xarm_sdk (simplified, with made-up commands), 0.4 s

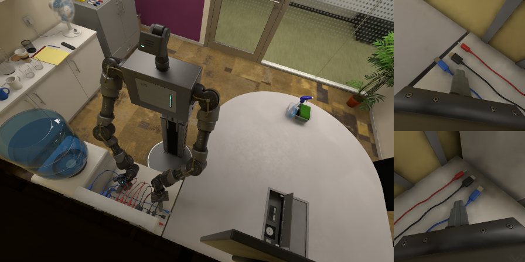R 541 -148 769, 62 -34 -71, -48 -88 0, 0. L 546 176 771, 63 33 -71, 46 -89 0, 0. Base. Camera 702 331 2128, -52 -8 -85, -33 94 11
right.set_servo_cartesian([540.7, -148.1, 768.9, -180.0, -44.8, -28.4])
right.set_gripper_position(0)
left.set_servo_cartesian([546.2, 175.8, 770.7, 179.8, -44.8, 27.8])
left.set_gripper_position(0)
base.move(0.0, 0.0, 0.0)

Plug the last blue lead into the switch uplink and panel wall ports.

right.set_servo_cartesian([465.4, -148.0, 768.8, -179.9, -44.8, -28.4])
left.set_servo_cartesian([469.9, 176.4, 769.8, 179.8, -44.8, 27.8])
base.move(0.2, 0.0, 0.0)
